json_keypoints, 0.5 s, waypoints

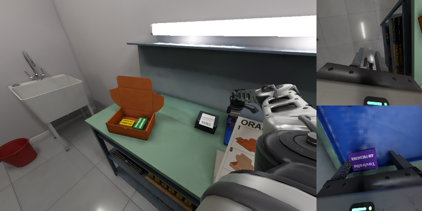R 229 -758 885, -15 -13 -98, -31 95 -7, 110. L 366 250 1126, 34 0 -94, 0 -100 0, 34. Base. Head -37 34. Camera 111 -53 1374, 66 -49 -56, -60 -80 0
{"right": {"points": [247.2, -743.1, 1002.3, 248.9, -819.8, 889.5, 209.1, -696.6, 879.8]}, "left": {"points": [325.3, 249.6, 1238.4, 365.9, 222.9, 1125.5, 366.0, 276.8, 1125.6]}, "base": [0.0, 0.0, 0.000], "head": [-0.638, 0.599]}

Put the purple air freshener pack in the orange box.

{"right": {"points": [245.7, -739.9, 1001.1, 244.6, -811.1, 885.6, 206.3, -690.3, 881.1]}, "left": {"points": [325.3, 249.7, 1238.4, 365.9, 223.0, 1125.4, 366.0, 276.8, 1125.5]}, "base": [0.1, 0.0, 0.000]}
